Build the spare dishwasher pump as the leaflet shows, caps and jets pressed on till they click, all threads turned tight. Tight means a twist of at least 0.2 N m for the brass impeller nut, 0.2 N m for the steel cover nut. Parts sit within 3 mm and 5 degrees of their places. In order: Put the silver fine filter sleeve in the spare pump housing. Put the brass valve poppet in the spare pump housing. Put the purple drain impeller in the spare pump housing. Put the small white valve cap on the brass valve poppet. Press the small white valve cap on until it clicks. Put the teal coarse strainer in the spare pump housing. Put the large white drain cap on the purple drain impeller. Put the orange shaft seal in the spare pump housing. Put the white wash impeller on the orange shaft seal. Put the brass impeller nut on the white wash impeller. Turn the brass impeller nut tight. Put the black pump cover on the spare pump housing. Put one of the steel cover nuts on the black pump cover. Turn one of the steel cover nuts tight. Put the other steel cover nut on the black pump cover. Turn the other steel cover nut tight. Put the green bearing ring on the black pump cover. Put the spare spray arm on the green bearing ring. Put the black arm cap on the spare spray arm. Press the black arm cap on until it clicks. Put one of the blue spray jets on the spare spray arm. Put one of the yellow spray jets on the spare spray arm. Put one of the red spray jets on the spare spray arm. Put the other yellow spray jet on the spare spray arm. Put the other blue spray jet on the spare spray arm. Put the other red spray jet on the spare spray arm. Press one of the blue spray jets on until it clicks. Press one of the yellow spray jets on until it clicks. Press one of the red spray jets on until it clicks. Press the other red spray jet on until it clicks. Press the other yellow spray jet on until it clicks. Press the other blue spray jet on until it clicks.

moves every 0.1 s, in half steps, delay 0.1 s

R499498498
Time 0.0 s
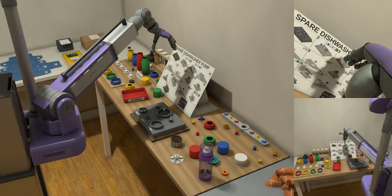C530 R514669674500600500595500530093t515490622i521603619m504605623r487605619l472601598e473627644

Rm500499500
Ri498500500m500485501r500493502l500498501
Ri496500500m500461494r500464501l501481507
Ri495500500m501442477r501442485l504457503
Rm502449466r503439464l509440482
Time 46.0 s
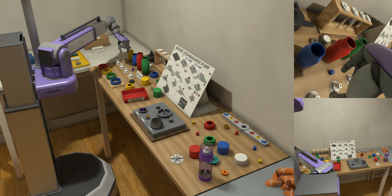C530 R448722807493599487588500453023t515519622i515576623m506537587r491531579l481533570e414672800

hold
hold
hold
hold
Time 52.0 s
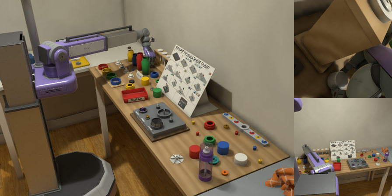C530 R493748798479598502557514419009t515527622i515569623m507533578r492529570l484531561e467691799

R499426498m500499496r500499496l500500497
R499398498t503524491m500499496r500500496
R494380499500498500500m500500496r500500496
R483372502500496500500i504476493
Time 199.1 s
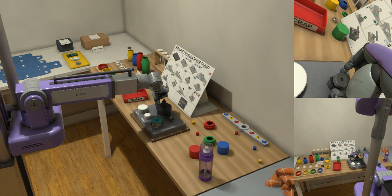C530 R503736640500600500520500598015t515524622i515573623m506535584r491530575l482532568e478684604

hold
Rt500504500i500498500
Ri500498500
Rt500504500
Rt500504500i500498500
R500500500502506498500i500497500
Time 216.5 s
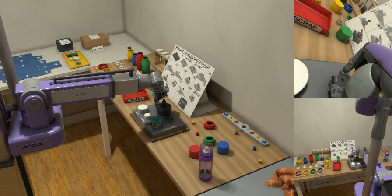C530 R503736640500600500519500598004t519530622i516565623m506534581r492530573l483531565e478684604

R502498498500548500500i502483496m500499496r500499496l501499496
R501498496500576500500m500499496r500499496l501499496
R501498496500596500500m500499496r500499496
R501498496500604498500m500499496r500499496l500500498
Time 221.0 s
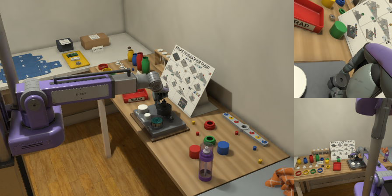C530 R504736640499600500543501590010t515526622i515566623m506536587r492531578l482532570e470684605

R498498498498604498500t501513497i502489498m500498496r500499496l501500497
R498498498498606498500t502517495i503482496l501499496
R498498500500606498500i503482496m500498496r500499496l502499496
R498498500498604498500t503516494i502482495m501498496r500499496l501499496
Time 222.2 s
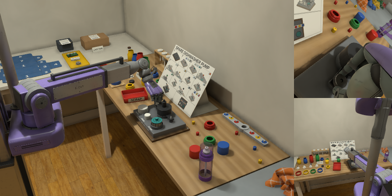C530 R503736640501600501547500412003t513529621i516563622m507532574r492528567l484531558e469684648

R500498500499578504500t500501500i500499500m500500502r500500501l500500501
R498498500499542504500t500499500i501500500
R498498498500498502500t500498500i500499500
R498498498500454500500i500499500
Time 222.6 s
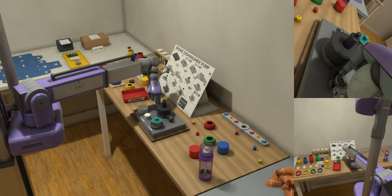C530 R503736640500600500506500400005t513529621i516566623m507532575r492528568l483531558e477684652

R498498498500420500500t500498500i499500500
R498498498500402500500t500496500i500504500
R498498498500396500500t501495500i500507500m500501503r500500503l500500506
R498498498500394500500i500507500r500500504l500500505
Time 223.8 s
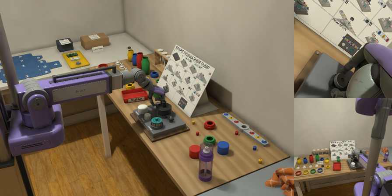C530 R503736640500600499586501550015t515524622i515572623m506536586r491531578l482532570e460683611

R500498498502394500500t500504500i500491499
R500496498504402501500i500493499
R500496498504422501500t500504500i500502500
R500496498502448502500t500503500i500503500
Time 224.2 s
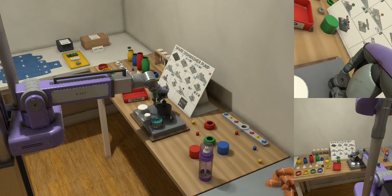C530 R503736640501600499534500594009t515527622i515566623m507536587r491531578l482532570e475684604

R500498498502474502500t500505499i501495500m500500499r500500499
R500498498t499512496i502487498m500499496r500499496l501500497
Rt499518494i502481496m500498496l502499496
Rt499517494i502483496m500498496r500499496
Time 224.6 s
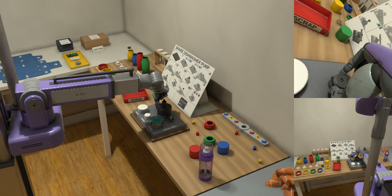C530 R503736640500600500518500598007t518528622i516566623m507535585r492531576l482532568e478684604

R502498498500502500500t498517494i503482495m500498496r500499496l502499496
R503498497500518500500i503482495m500498496r500499496l501499496
R501498496500540500500m500499496r500499496l501499496
R501498496500568500500m500499496r500499496l501499496
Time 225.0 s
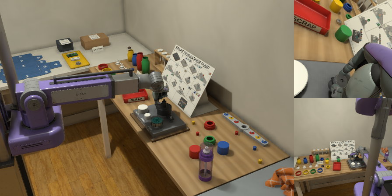C530 R503736641500600500526500597003t518530621i516564623m507533580r492529572l483530563e475684604

R503498497500592500500m500499496r500499496l501500497
R501498496500604498500m500499496r500499496
R501498496500606498500t500516495m500499496r500499496l500501498
R501498496500606498500
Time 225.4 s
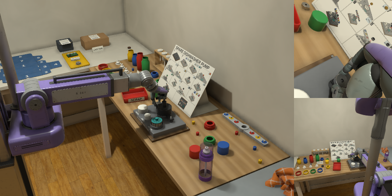C530 R503736641499600500578501562002t517531621i516565623m507532575r492528568l484530559e460683611

R501498496498606500500m500500497r500500496l500501499
R501498496498606500500
R501498496498606498500
R499498496498606498500m500501498r500501498
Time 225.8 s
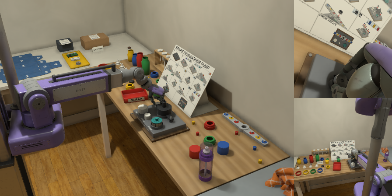C530 R503736641499600500600501494002t518530622i516564623m507532572r492528565l483531557e455683626

R499498496498606500500
R499498496500606500500
R499498496500606500500
R498498498500606502500
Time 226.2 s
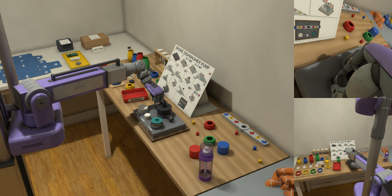C530 R504736640500600501569500428003t518530622i516564622m507533570r492529565l483531557e463684643

R498498498498604502500t500513496i502486497l501500500
R498498498498588502500t500505499i500495499r500500499l501500500
R497498497500562502500t501500500i499500500r500500501l499500500
R497498497500518502500t501499500i500501500r499500500l500500501
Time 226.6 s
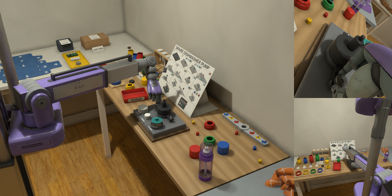C530 R504736640501600500510500401004t517530622i516565623m507533570r492529565l483531557e478684652

R498498498500474500500r499500500
R498498498500434500500t500499500i501500500r500500499
R498498498500408500500t500497500i500502500
R498498498500396500500i500503500
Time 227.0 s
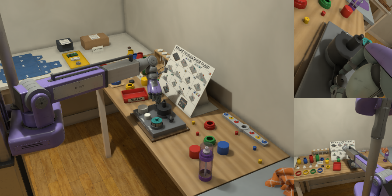C530 R503736640500600500533500405007t518528622i517567623m507533570r492529565l483531557e469684648

R498498498500392500500
R498498498502392498500
R498498498502394498500
R498498498502392498500
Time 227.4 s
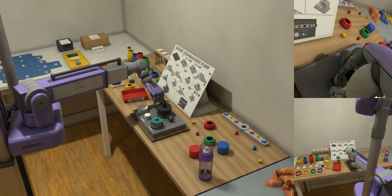C530 R503736641499600500588501452010t518526622i516569623m507533570r492529565l483531557e457684633

R499498496502394498500
R499496496502392498500t498498500i499501500m500501505r500500503l500501504
R501496496503392497500m500501510l500500508
R503496497503392497500t498498500i499501500m500501506r499502509l500500505
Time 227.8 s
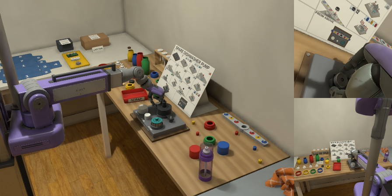C530 R503736640498600499597502525011t517525622i516570623m507533573r492529567l483531559e457683616

R501496496502394498500t498502500m499503512r499503510l499501510
R500496498502394498500t499505500i500497500
R502496498504396499500t499505500i500496500
R502496498504412499500t500505500i500496500
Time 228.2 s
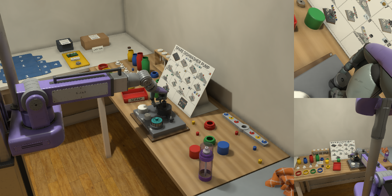C530 R503736640500600499555501583010t515527622i516569623m506536586r491531578l482532569e470684606

R502496498502432498500t500504500i500495499
R500496498502462500500t499500500i500495499
R500496498502484500500t498503499i500497500
Rt498510497i501491499m500499498r500499497l501500499
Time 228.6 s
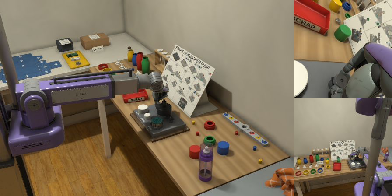C530 R503736641500600500519500598008t518528623i515566623m506536587r491532578l482532570e478684604

R501498496t499517494i503484496m501498496r500499496l502499496
Rt499520493i503481495m501498496r500499496
R502498498500506500500t500528487i505471490m500498496r500499496l502499496
R500498498500522500500t502541476i509456478m500498496r500499496l501499496
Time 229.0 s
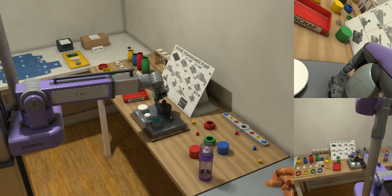C530 R503736640500600500519500598004t519530622i516565622m507534583r492531575l483531566e478684604

R501498496500534498500t503544472i510453474m500498496r500499496
R501498496500538498500m500499496r500499496l501500496
R500496498500538498500t501538478i508458479m500499496r500499496l501500496
R500496498500540500500t500535481i508460481m500499496r500499496
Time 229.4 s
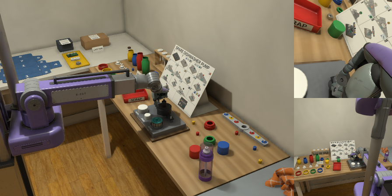C530 R503736640500600500540500592001t520532621i515564622m507533578r492530571l483530561e471684605

R500498498500540500500t501539476i509456477m500499496r500499496l500500497
R500498498500540500500t501534481i507462482m500499496r500500496
R500498498498538498500t501532484i507464485m500500496r500500496l500501498
R501498496498538500500r500500496
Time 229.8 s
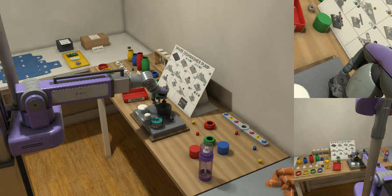C530 R503736641500600501564500577001t518531622i516564622m507531574r492529566l483530558e464684607

R501498496500540500500m500500497
R501498496500540500500t502536480i508460481m500501498
R501498496500540498500t503540476i509456477m500501498
R501498496500538500500t504544472i510453473
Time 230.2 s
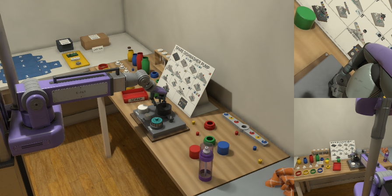C530 R503736641500600500583500556001t518531622i516564622m507532570r492529564l483531556e459684611

R501498496500540500500
R501498496498540500500
R501498496498540500500
R501498496498538500500
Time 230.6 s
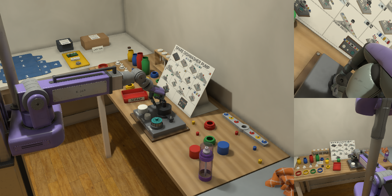C530 R503736641500600501595500531001t518531622i516563622m507533570r492529564l483531556e456684616

R501498496500540500500
R501498496500540500500
R501498496498540500500
R499498496498540500500
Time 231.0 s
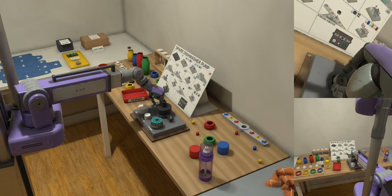C530 R503736641500600501600500504002t518531622i516563622m507533570r492529564l483531556e454684623

R499498496500540502500
R501498496500540502500
R501498496498540502500
R499498496498540500500
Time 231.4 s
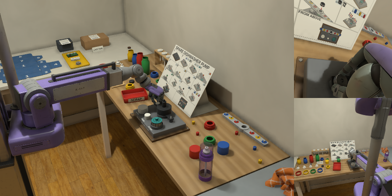C530 R503736641500600501597500476001t516531622i516563622m507533570r492529564l483531556e455684630

R499498496498538500500
R499498494500540502500t508544472i510453473
R499498494500540502500
R499498494500540502500
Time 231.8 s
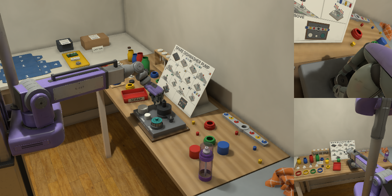C530 R503736641500600501587500451001t514531621i516564622m507533570r492529564l483531556e458684636

R499498494498540502500
R497498493498540502500t510544471
R497498493500542502500
R497498493500542502500
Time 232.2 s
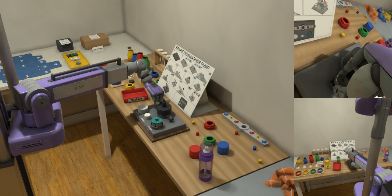C530 R504736641501600500570500429001t513531621i516564622m507533570r492529564l483531556e462684642

R497498493500542502500
R497498493500540502500t515544471
R495498493500536502500
R495498493500528502500t518544470i509454474
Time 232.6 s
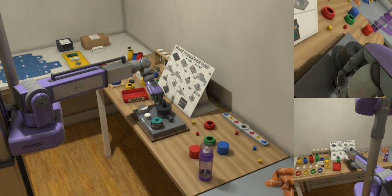C530 R504736641501600501549500413001t508532621i517563622m507533570r492529564l483531556e467684647

R495498493499520504500
R495498493499516504500t520545470
R493498492500516502500
R498498498500500500500t509543471i508454473
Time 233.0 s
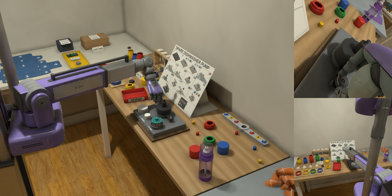C530 R505736641501600500537500407000t522537620i517561622m507533570r492529564l483531556e471684649

R493496505t495522486i509456471
Rt494515491i510459471
Rt494515491i510458471
Rt494516489i510457470
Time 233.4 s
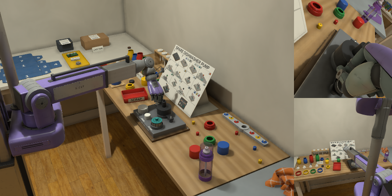C530 R505736640502600500538499407000t528561609i517555621m507533570r492529564l483531556e470684648

hold
Rt496516488
R486494509t494511492i509461476m500500502r500500501l500500502
R477492511501500506500t493489505i503483492m500500503r500500504l501499505
R475492511t488466512i498509500m500500511r499501508l500501511
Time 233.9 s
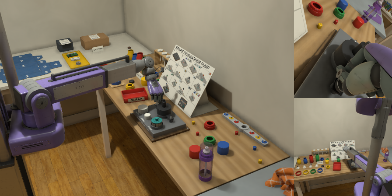C530 R505736640501600500538500407000t528560611i516558621m507533571r492529566l483531558e470684649

Rt488460512i497516500m500502509l499501512
Rt488462511i498515500m500502506
Rt485459510i498512500m500501503r500501503l500501506
Rt486461507i499504500m500501503r500501503l501501502
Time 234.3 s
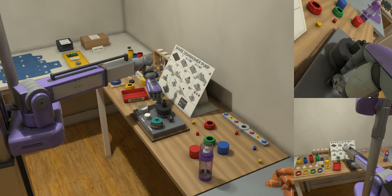C530 R502734641501600500538500407000t521540617i514576622m507534580r491530574l481531569e469682650

Rt486461505i500499500r500501503l501501502
Rt494481502m499501503r500501502
Rt503506500m499501503
Rt506514500m500501503
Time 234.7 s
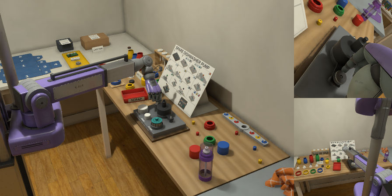C530 R502735642499600500538501407031t511509623i514576622m506535584r492531577l481532570e469683650

R498498498t505512500m500501503
Rt502507499
hold
R498494498t500498499i500498500
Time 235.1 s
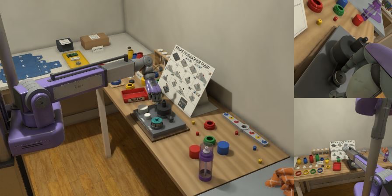C530 R502735642499600500538501407019t515522622i514576622m506536586r492531578l482532570e469683650

R500474502500498500500t501515495i502480496m500499497r500499497l501500498
R497452512500496500500t499500500i499500500m500501500r499500500l501500500
R495446548500486500500t500507498i500496499m500500499r500500499l501500500
R491454586500474500500t499493502i498510501m500501502r500500502l500500501
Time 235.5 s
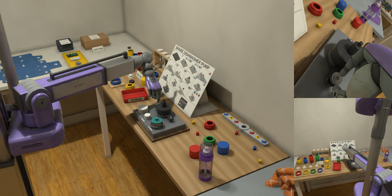C530 R502728646499600500542501409011t515526621i515570621m506536586r491531577l482532570e468677653

R489472614500466500500t500495501r500500501
R487484624502464500500
R488494626502464500500
R488498628502462500500
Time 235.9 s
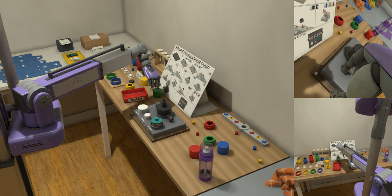C530 R500724670499600500562500422019t515522622i514575622m506536587r491531578l481532570e463674671

R488500630502462498500
R486502628502462498500
R486514626502464500500
R488530618502464500500
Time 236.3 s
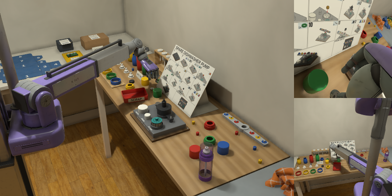C530 R497725697499600499580500441019t515522622i514575622m506536587r491531578l481532570e458675690

R490558592502466500500
R493578558502472498500
R496576526502482498500
R499556506
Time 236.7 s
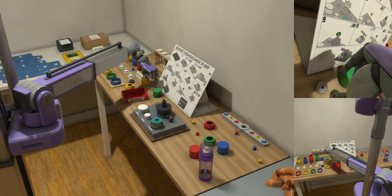C530 R496739711499600499590500457019t515522622i514575622m506536587r491531578l481532570e456686699

R498530498
hold
hold
hold
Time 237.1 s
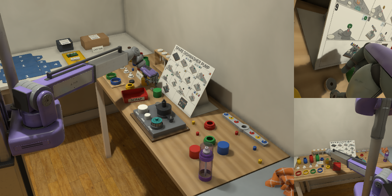C530 R496743711499600500591500458019t515522622i514575622m506536587r491531578l481532570e455690699

R498514500
R500528502t500502500i500502500
R499536504t500505500i500499500
R500530502
R498518498t500504500
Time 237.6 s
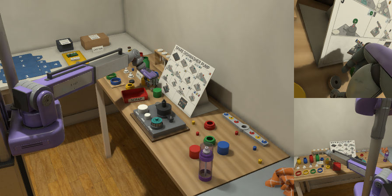C530 R496749712499600500591500458016t515524622i514575622m506536587r491531578l481532570e455696700

Rt500504500
hold
Rt500503500i500504500
Rt500503500
